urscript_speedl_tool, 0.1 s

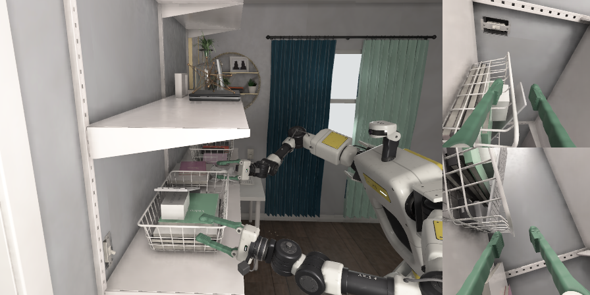R -5 450 1340, -87 -14 -47, 9 -99 12, 49. L -51 449 789, -93 -16 34, 16 -99 -1, 50. Camera 1745, 0 25 97, 100 0 0

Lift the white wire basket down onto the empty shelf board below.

speedl(in_tool([0.034, 0.043, -0.177, 0.23, -0.09, 0.34]), a=5) # right
rq_move(153) # right
speedl(in_tool([0.008, 0.059, -0.225, 0.30, 0.03, -0.07]), a=5) # left
rq_move(152) # left
